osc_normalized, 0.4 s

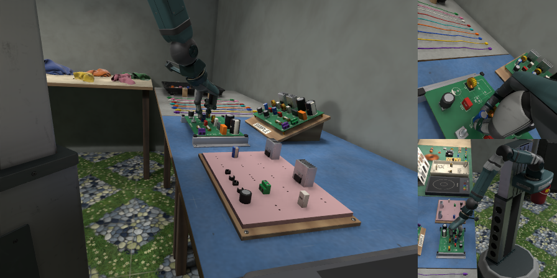R -44 -656 855, 13 -10 -99, -38 -92 4, 4, tips 15 33 124, 16 59 126, 7 44 66. Base. Camera -435 38 1044, 44 -84 -33, -87 -49 8

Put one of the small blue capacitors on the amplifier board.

[-0.001, 0.000, -0.025, 0.000, 0.000, 0.000, 1.00, 0.000, -0.014, 0.006, -0.001, 0.008, 0.001, 0.000, 0.000, 0.000, 0.000, 0.000, 0.000]
